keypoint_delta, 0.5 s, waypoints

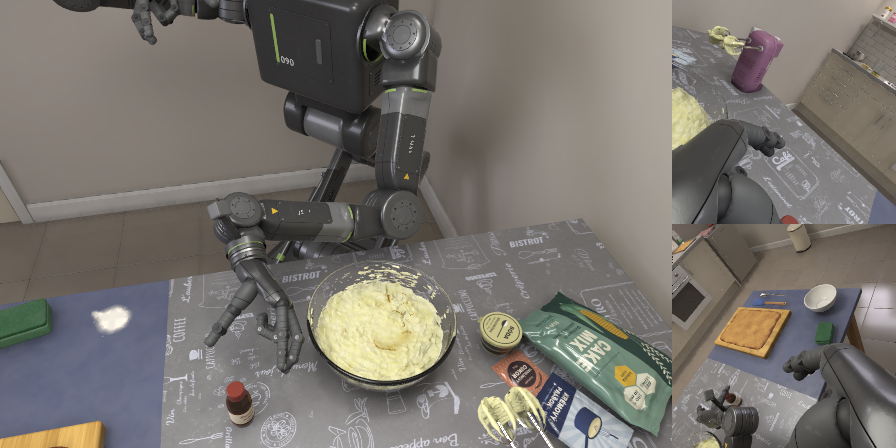R -260 329 843, 53 50 -69, -85 27 -46, 96, tips 15 -12 123, 23 106 124, 6 106 125, -10 40 66, -21 39 60. L -131 633 399, -31 40 -86, -94 1 34, 96, tips 15 12 123, 23 -106 124, 6 -106 125, -10 -40 66, -21 -39 60. Camera 780, 0 69 72, 100 1 0

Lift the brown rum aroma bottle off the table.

R499500500501501501501500500t500500500i499500500m500500500r500500501l500500500 L463540539521493476530495504t500500500i499500500m500500500r500500500l500500500
